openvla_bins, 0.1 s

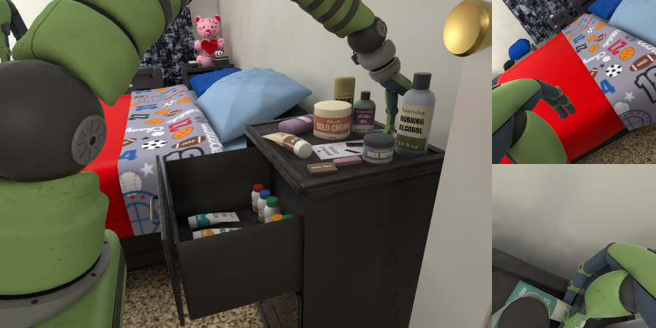R 360 -73 793, 0 93 37, 99 -3 9, 23, tips 15 21 147, 23 59 144, 6 59 144. L -476 -216 676, 6 91 42, 27 39 -88, 118, tips 15 27 141, 23 -110 144, 6 -110 144. Camera 574, -7 -90 -42

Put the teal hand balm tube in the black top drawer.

128 128 128 128 128 128 15 128 126 128 128 130 128 128 131 127 128 128 128 128 128 128 255 128 128 128 128 128 128 128 128 128
